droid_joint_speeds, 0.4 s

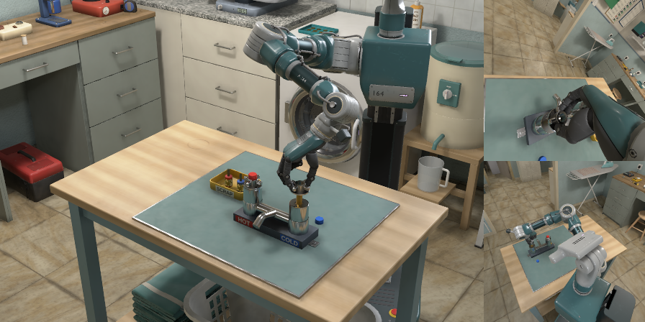R joints 114 31 -120 93 80 -94 125, 593 -179 176, -1 1 -100, 37 -93 -1, 26, tips 15 25 124, 23 66 125, 6 66 125, -10 42 56, -22 41 51. Torso joints 674. Base. Camera 2014 59 1001, -85 -23 -47, -26 97 -1

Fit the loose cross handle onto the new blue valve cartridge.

[-0.04, -0.01, -0.01, 0.00, -0.03, 0.02, 0.03, 0.89, 0.000, 0.000, 0.000, 0.000, 0.000, 0.000, 0.000, 0.000, 0.000, 0.000, 0.000, 0.000, 0.000, 0.000, 0.000, 0.000, 0.000, 0.000, 0.000]
